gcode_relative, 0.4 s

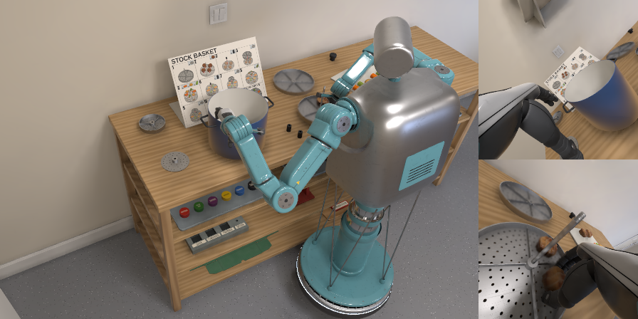R 407 -94 873, 0 0 -100, 70 -72 0, 46, tips 15 15 125, 21 74 125, 4 76 125. L 292 520 1092, 34 -6 -94, -92 16 -34, 96, tips 15 12 123, 21 -106 124, 4 -106 125. Base. Camera -748 1096 2128, 61 -37 -70, -50 -87 3

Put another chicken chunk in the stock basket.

T1 G91 G1 X0.0 Y0.0 Z0.0 A0.0 B0.0 C0.0 S51.2
T1 M100 (thumb) 0.3 -9.0 0.2
T1 M100 (index) 0.1 6.8 0.2
T1 M100 (middle) 0.0 5.6 0.3
